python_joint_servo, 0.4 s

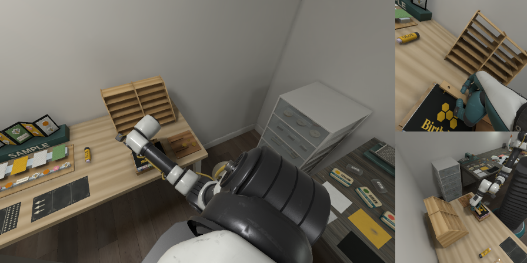R joints 16 10 93 -3 -75 28, 522 -322 76, 0 8 -100, 90 -44 -3, 6, tips 18 31 107, 18 60 109, 6 45 63, -10 43 56, -22 42 51. Torso joints 459. Base. Head -55 48. Camera 37 -69 710, 39 -55 -74, -82 -58 0
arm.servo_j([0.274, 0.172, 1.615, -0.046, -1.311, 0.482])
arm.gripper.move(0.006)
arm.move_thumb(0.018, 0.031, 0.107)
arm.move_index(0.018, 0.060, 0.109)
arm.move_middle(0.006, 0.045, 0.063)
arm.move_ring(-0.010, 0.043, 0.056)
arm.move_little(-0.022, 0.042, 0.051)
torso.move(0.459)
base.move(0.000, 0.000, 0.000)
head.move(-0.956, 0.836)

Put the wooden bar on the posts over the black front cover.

arm.servo_j([0.273, 0.144, 1.612, -0.112, -1.310, 0.460])
arm.gripper.move(0.000)
arm.move_thumb(0.018, 0.036, 0.105)
arm.move_index(0.019, 0.053, 0.105)
arm.move_little(-0.021, 0.042, 0.050)
